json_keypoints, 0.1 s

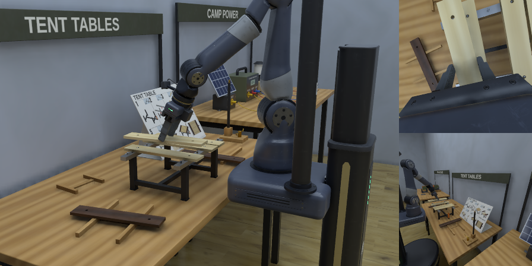R 378 149 210, 43 3 -90, 6 -100 0, 51. Base. Camera -316 1261 563, 44 -86 -26, -89 -46 0
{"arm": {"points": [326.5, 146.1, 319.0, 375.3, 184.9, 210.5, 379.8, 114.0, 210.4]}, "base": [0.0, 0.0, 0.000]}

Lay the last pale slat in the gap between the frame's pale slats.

{"arm": {"points": [325.0, 93.8, 317.9, 374.8, 124.3, 209.0, 377.0, 65.3, 209.5]}, "base": [-0.1, 0.0, 0.000]}
